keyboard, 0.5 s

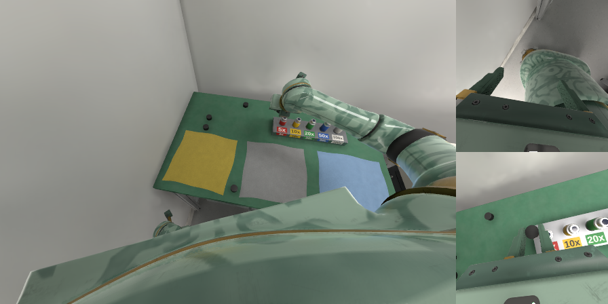R 220 474 464, 12 82 57, 98 0 -21, 26. L -204 792 -2, -1 100 0, 97 1 24, 110. Base. Camera 1352, 0 88 48, 100 0 0

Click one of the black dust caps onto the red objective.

R> d23 f17 s13 q2 x26
